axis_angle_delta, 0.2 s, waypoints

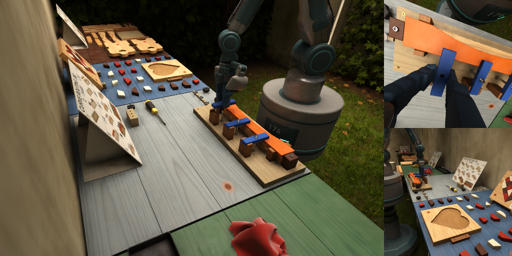R 308 -200 114, 3 9 -100, 38 92 9, 25. Base. Camera 1054 260 597, -62 -53 -58, -66 75 3

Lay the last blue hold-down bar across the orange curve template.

position: 0.0 0.0 -1.2; rotation: -0.33 -0.75 0.57 0.2; gripper: 0.0
base: 0.0 0.0 0.0
